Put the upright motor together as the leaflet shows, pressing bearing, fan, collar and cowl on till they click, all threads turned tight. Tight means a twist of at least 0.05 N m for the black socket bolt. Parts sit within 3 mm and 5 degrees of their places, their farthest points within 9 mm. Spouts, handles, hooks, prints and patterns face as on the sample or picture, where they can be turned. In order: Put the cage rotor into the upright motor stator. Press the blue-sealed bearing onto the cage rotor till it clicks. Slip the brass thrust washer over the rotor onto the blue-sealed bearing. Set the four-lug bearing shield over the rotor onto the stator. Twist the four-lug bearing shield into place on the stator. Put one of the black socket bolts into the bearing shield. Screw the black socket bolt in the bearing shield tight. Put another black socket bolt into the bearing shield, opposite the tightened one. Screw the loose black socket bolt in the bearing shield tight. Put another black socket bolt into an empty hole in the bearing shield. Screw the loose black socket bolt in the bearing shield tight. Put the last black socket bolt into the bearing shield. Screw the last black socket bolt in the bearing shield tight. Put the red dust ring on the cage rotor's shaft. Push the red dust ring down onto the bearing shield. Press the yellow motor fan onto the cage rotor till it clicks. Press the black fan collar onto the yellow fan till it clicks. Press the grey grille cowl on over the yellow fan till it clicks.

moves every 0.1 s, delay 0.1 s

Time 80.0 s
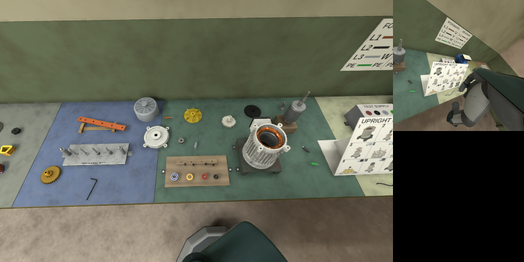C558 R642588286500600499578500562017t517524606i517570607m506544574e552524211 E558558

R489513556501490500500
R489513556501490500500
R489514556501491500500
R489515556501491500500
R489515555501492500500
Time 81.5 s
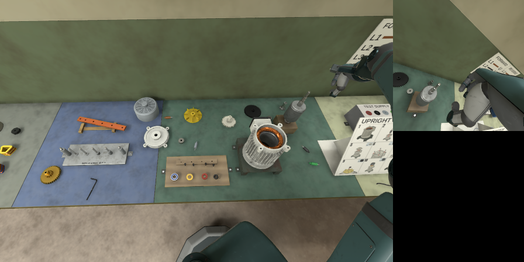C558 R626616369500600499545501589017t517524606i517570607m506544574e576548262 E558558

R497516519
hold
hold
hold
R498515513500498500500
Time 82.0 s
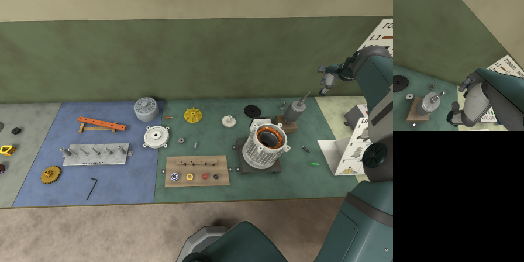C558 R625622376500600500544500590017t517524606i517570607m506544574e578557269 E558558

R496527523
R497528521500498500500
R498519511
R498508503
hold
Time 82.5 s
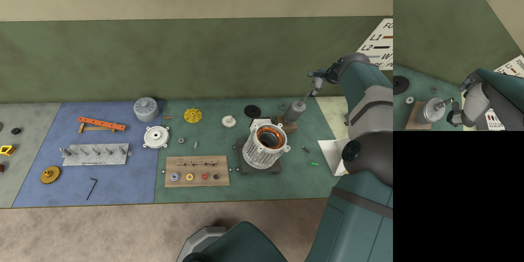C558 R623633383500600500541500591017t517524606i517570607m506544574e579566276 E558558

hold
hold
hold
hold
hold
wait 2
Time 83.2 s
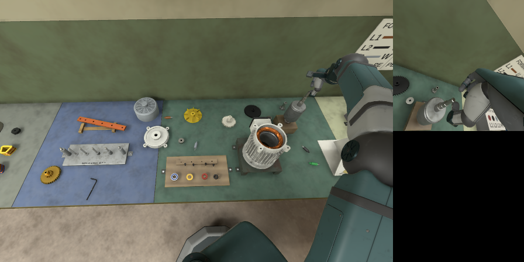C558 R623633384500600500541500591017t517524606i517570607m506544574e579566276 E558558

R500509498
R500519496
R500526497
R500528499
R500530500
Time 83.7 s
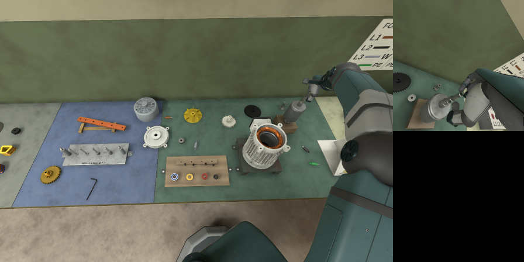C558 R623641383500600500541500591017t517524606i517570607m506544574e579567276 E558558

R500530500
R500524500
R499517500
R499509500
R500503500
